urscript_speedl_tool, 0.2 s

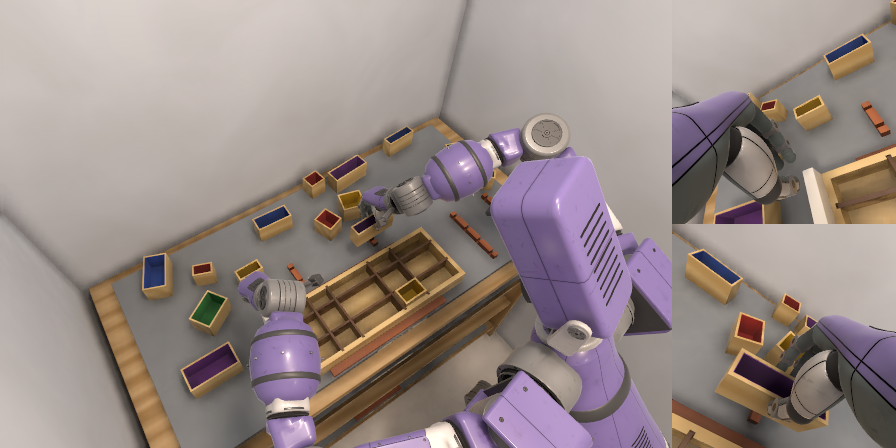R 97 956 696, 0 100 -1, -55 1 83, 28, tips 14 28 125, 24 71 125, 3 72 124, -10 40 66. L -154 919 441, 1 100 0, 69 -1 -72, 14, tips 14 -28 124, 21 -56 125, 4 -57 126, -10 -40 66. Base. Camera 1104, 0 81 58, 100 0 0

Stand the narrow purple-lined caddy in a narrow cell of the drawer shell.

speedl(in_tool([0.235, -0.158, 0.015, 0.01, 0.01, 0.09]), a=5) # right
rq_move(219) # right
set_thumb([0.000, 0.000, 0.000]) # right
set_index([0.000, 0.000, 0.000]) # right
set_middle([0.000, 0.000, 0.000]) # right
set_ring([0.000, 0.000, 0.000]) # right
speedl(in_tool([0.000, 0.000, 0.000, 0.00, 0.00, 0.00]), a=5) # left
rq_move(217) # left
set_thumb([0.000, 0.000, 0.000]) # left
set_index([0.000, 0.000, 0.000]) # left
set_middle([0.000, 0.000, 0.000]) # left
set_ring([0.000, 0.000, 0.000]) # left
set_base([0.000, 0.000, 0.00])
